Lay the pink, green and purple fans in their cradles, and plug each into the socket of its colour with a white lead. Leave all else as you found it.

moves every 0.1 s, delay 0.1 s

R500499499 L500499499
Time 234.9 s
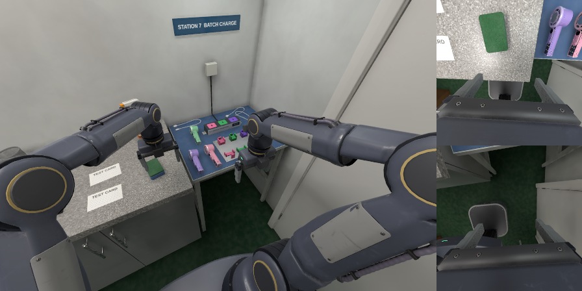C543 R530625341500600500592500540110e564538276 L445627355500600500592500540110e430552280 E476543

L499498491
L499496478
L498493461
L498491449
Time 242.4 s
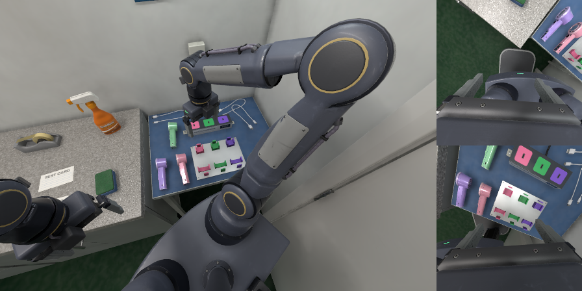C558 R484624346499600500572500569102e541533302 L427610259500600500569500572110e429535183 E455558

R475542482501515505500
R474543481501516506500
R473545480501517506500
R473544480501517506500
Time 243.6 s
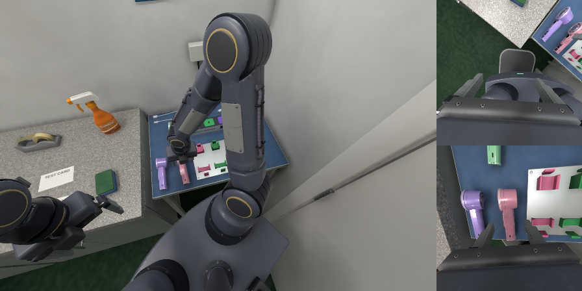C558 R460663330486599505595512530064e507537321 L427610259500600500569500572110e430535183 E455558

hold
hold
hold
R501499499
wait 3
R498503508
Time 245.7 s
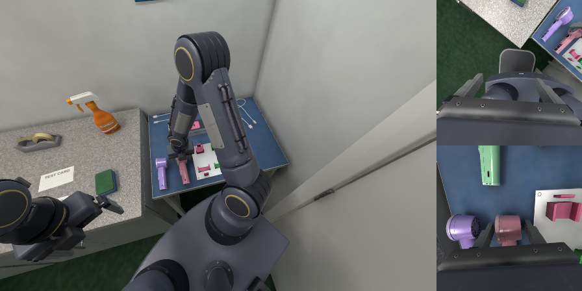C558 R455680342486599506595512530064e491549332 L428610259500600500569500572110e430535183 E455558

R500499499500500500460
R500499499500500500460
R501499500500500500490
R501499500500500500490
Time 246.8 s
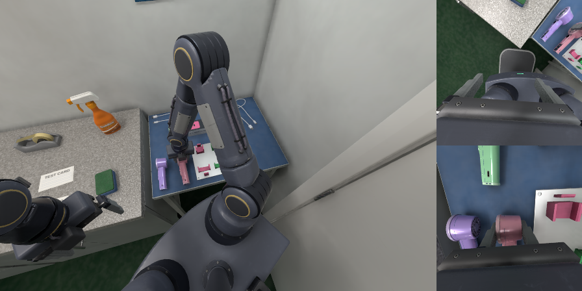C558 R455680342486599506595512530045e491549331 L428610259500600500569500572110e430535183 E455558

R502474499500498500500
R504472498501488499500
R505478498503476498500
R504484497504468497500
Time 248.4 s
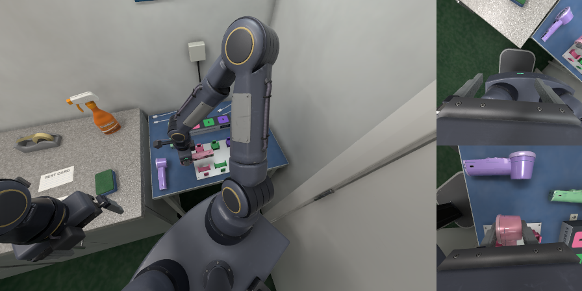C558 R463665334493600502463495593045e516545334 L427610259500600500569500572110e429535183 E455558

R514497493501463497500
R515497494501463498500
R516497495501462498500
R517497496501463498500
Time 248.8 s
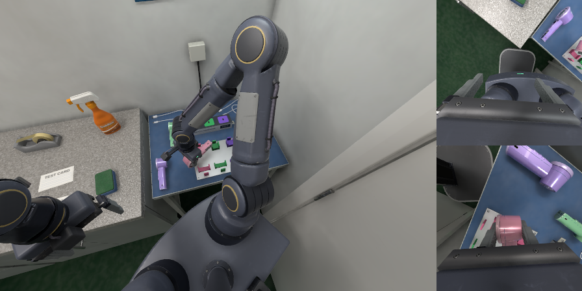C558 R469664332496600501421496561045e520544334 L427610259500600500569500572110e429535183 E455558

R518497497501462497500
R519497498500463498500
R520497499500464498500
R520500500500468499500
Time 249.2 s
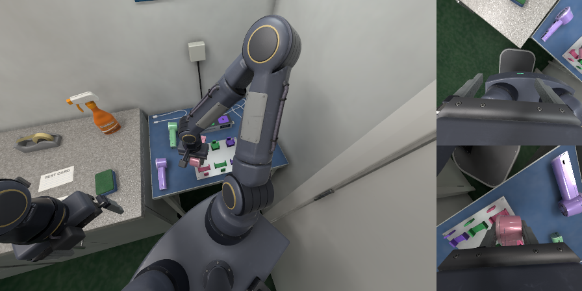C558 R476663331498600500401498512045e526544333 L427610259500600500569500572110e429535183 E455558

R517502500500474499500
R510502500500485499500
hold
hold
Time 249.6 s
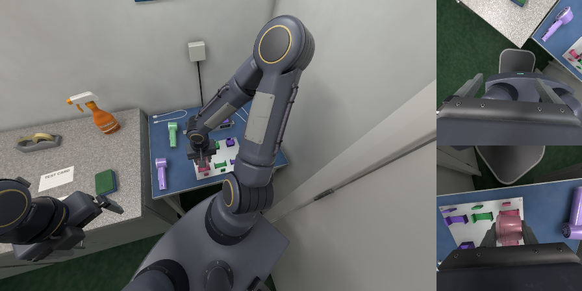C558 R482664331500600499403500475045e531544331 L427610259500600500569500572110e429535183 E455558

hold
R500508499
R500517499
R500523499e488517523
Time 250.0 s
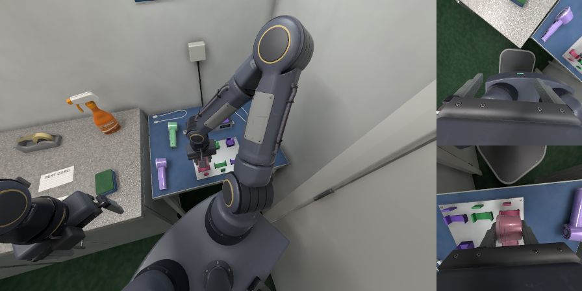C558 R482666331500600499403500475045e528546335 L427610259500600500569500572110e429535183 E455558

R500523499
R500520499
R500515499
R501509499
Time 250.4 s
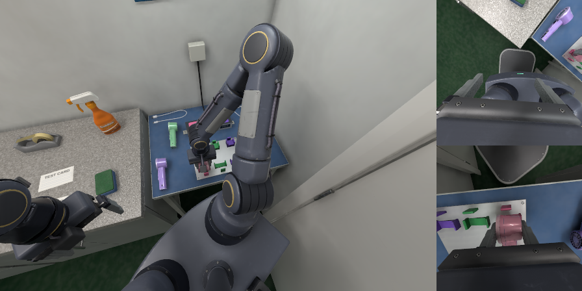C558 R482675331500600500403500474045e525551341 L427610259500600500569500572110e429535183 E455558

hold
R501501500499500500500
hold
hold
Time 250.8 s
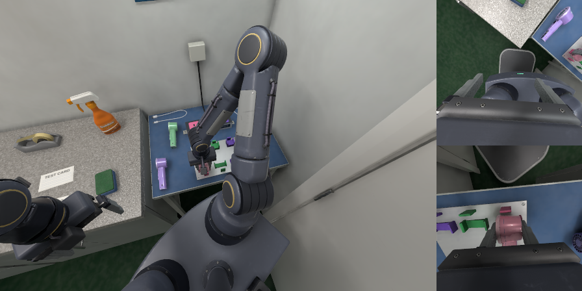C558 R482677331499600501403500474045e523552343 L427610259500600500569500572110e429535183 E455558

R501500499
R501500498
hold
R501500498
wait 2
R501500499
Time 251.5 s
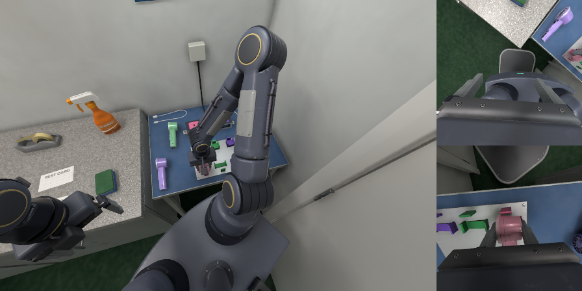C558 R483677330500600500403500474045e523552343 L427610259500600500569500572110e429535183 E455558

R501500499500500500514
hold
hold
hold
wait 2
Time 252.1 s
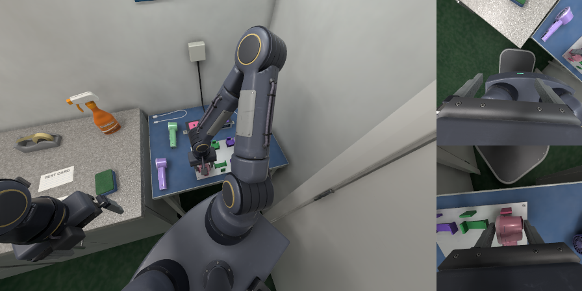C558 R483677330500600500403500474059e523553343 L427610259500600500569500572110e429535183 E455558

hold
hold
R499486500
R497473503500500500505
R487469517500501501500
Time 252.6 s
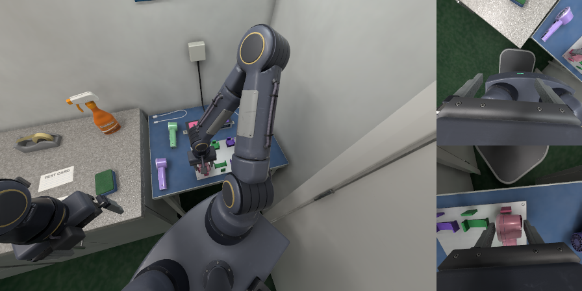C558 R482672331500600500403500474059e526549338 L427610259500600500569500572110e429535183 E455558

R476475532501502502500
R466484544501502503500
R461492549502502504500
R461497550502503504500
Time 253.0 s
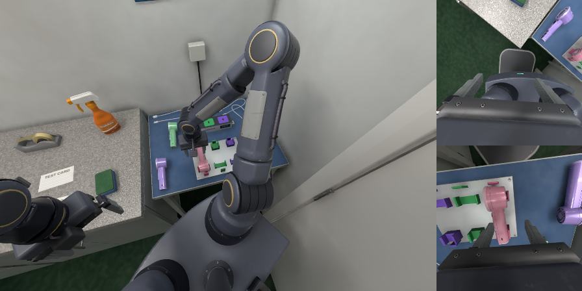C558 R469665347496600502403496477064e526550340 L427610259500600500569500572110e429535183 E455558

R461497551503503504500
R462497550503503504500
R462497550503503505500e485524521
R463496548502503504500e484525520
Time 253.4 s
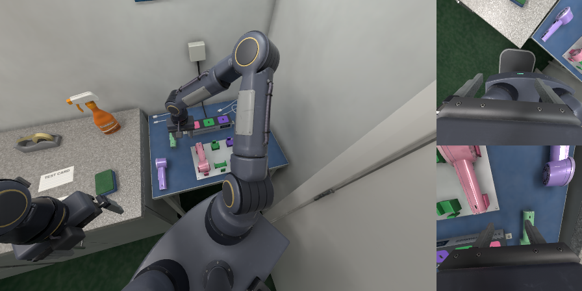C558 R453664369490599505402491481064e520560349 L427610259500600500569500572110e429535183 E455558

R467497543502502504500e483524517
R473497535502502503500e484519513
R481498525
R490498513
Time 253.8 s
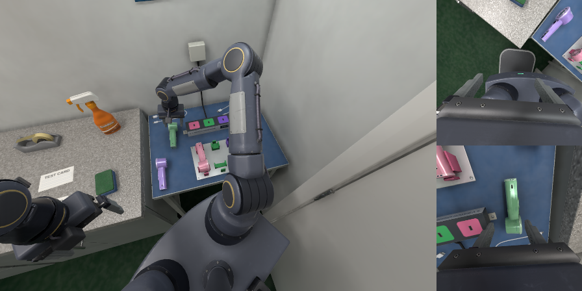C558 R441663384487599507402488484064e514568355 L428610259500600500569500572110e430535182 E455558

hold
R500499499
hold
hold
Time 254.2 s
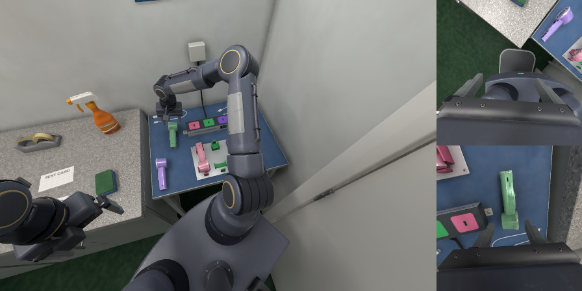C558 R440663385487599507402488484064e513569355 L428610259500600500569500572110e429535182 E455558

hold
R498508506
R495519512
R494529513
R494533509501500500500
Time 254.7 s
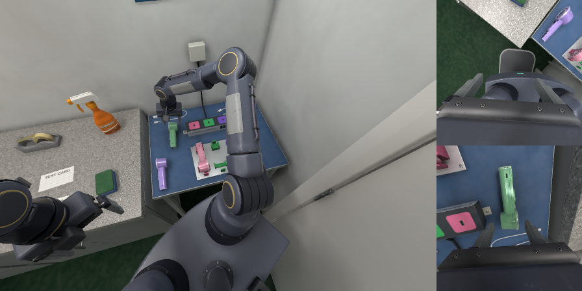C558 R439668388487599507402488484064e510574358 L428610259500600500569500572110e429535182 E455558

R495529505
R496523502
R498512501
hold
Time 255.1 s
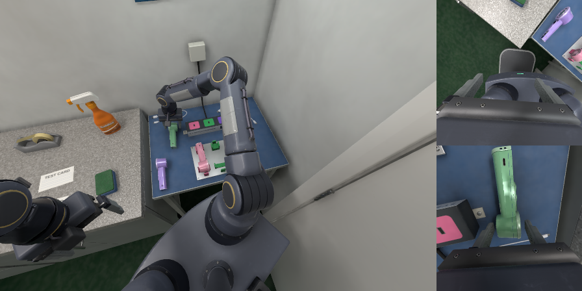C558 R437679390487599507402488484064e507580360 L428610259500600500569500572110e430535182 E455558

hold
R501499499500500501460
R500499499500500501460
R500499499500500500460
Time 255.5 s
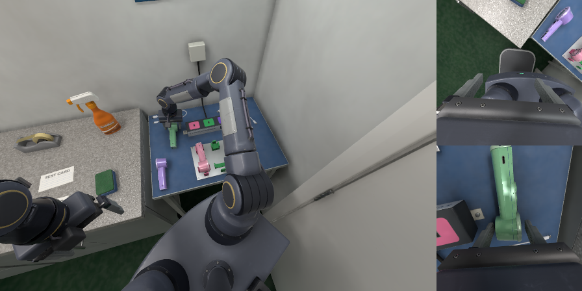C558 R437680390486599508402488484064e506581360 L428610259500600500569500572110e430535182 E455558

hold
R501499499500500500460
R501499499500500500460
R501499499500500500490
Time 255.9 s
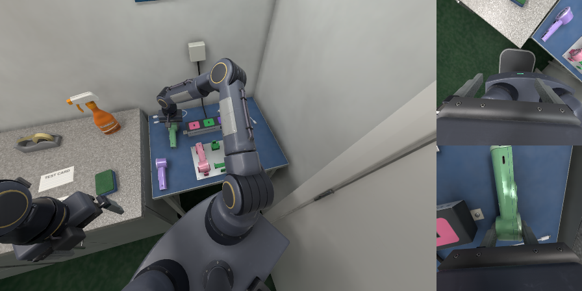C558 R437680390486599508402488484045e507581360 L428610259500600500569500572110e430535182 E455558

R500499499500500500490
R500499500500500500490
hold
hold
hold
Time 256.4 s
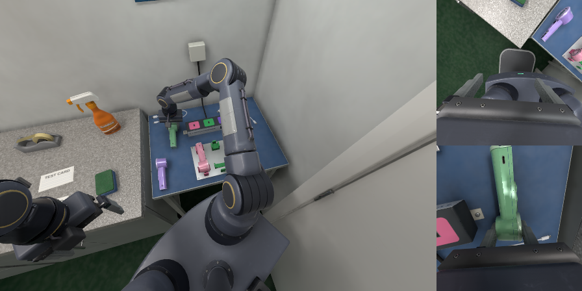C558 R437680390486599507402488484045e506581360 L428610259500600500569500572110e430535182 E455558

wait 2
R501485499
R502471498500502500500
R508458495498512501500
R517455490496524501500
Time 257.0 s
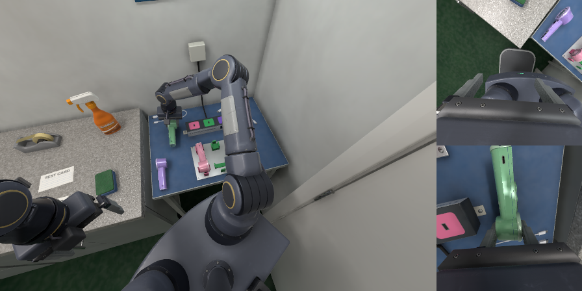C558 R437673390487599508402488486045e508577359 L428610259500600500569500572110e430535182 E455558

R526461486495532501500
R531471481494536501500
R535483478494538500500e521472481
R536491477494538500500
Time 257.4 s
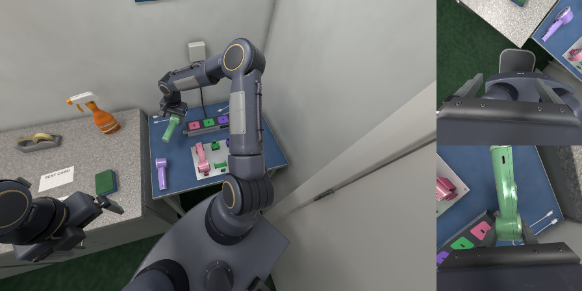C558 R448658384488599507406486533045e515563352 L428610259500600500569500572110e430535182 E455558

R535497476495538500500
R533498475495538501500
R531499474495537500500
R530499475495537500500
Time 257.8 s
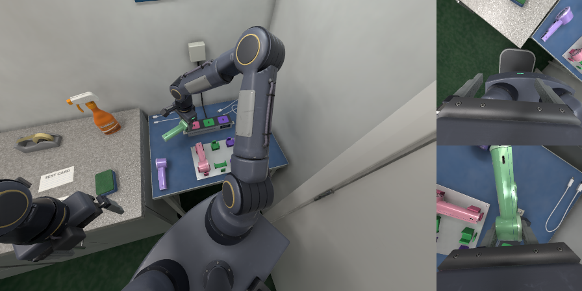C558 R462657374491599505437490577045e522553343 L428610259500600500569500572110e429535183 E455558

R528500475496537500500
R528499475496538500500
R527499473496538500500
R525499474497537500500
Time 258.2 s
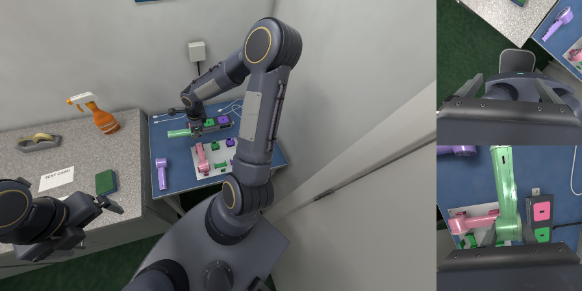C558 R474658364493600504486495599045e526545334 L427610259500600500569500572110e429535183 E455558

R525499474497537499500
R524498474497538499500
R524498473497538500500
R523499473497537500500
